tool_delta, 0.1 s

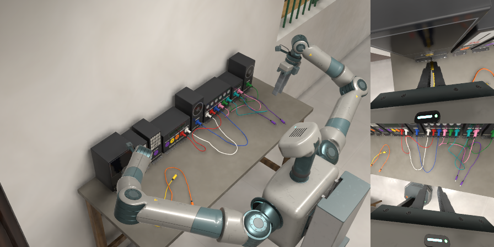R 473 1267 1571, -24 96 -11, 66 25 71, 35. L -222 1513 1218, -28 92 27, 70 0 72, 10. Base. Camera 1580, 1 69 73, 100 -2 0

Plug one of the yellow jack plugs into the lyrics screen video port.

R499500500 L502499507501501498490 B500500500
